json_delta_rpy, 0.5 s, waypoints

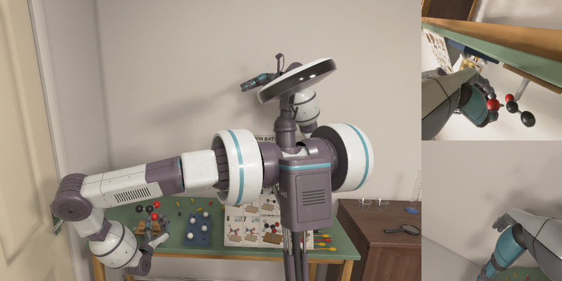R 619 -55 710, 24 89 -38, 94 -31 -13, 119, tips 21 -14 152, 30 130 154, 6 130 155. L 470 424 118, 88 8 47, -22 94 26, 26, tips 20 -35 153, 33 -82 154, 8 -81 154. Base. Camera -761 471 926, 92 -24 -32, -25 -97 1

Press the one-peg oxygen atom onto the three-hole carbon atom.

{"right": {"thumb": {"thumb_x": -0.1, "thumb_y": 0.1, "thumb_z": 0.0}}, "left": {"position": {"x": 6.1, "y": 0.5, "z": -0.8}, "rotation": {"roll": 1.9, "pitch": -0.7, "yaw": 0.5}, "grip": 0.09, "thumb": {"thumb_x": 1.3, "thumb_y": -33.2, "thumb_z": -12.1}, "index": {"index_x": -2.2, "index_y": 16.7, "index_z": -4.9}, "middle": {"middle_x": -0.5, "middle_y": 17.8, "middle_z": -7.0}}}
